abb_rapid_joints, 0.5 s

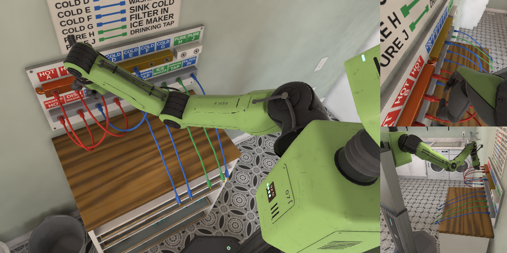R joints 44 25 74 -114 148, 605 -438 1179, 61 -12 -78, -75 -39 -53, 9, tips 18 30 107, 18 64 107, 7 44 74, -10 40 66. Torso joints 920. Base. Camera 364 212 1904, -12 -59 -80, -99 2 13
MoveAbsJ [44.5,25.4,74.3,-113.9,148.4], vmax, fine, tool0;
g_MoveTo 9.0;
Set_thumb [17.6,29.8,106.5];
Set_index [17.6,64.1,107.5];
Set_middle [6.5,43.5,73.8];
Set_ring [-10.1,40.1,65.8];
Set_torso [919.6];
Set_base [0.0,0.0,0.0];

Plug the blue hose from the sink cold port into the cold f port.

MoveAbsJ [42.0,26.0,79.3,-114.1,148.8], vmax, fine, tool0;
g_MoveTo 9.2;
Set_thumb [17.6,30.0,106.5];
Set_index [17.3,64.6,107.5];
Set_middle [6.5,43.6,73.2];
Set_ring [-10.1,40.2,65.3];
